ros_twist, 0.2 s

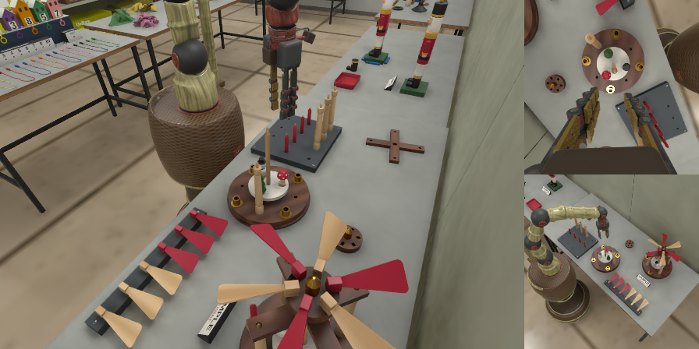R 490 -179 316, 0 0 -100, -90 44 0, 43. Base. Camera 814 -846 726, -38 65 -66, 87 48 -3

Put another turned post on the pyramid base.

twist: {linear: {x: 0.017, y: 0.233, z: -0.052}, angular: {x: 0.00, y: 0.00, z: 0.09}}
gripper: {position: 0.045}
cmd_vel: {linear: {x: 0.000, y: 0.000}, angular: {z: 0.00}}
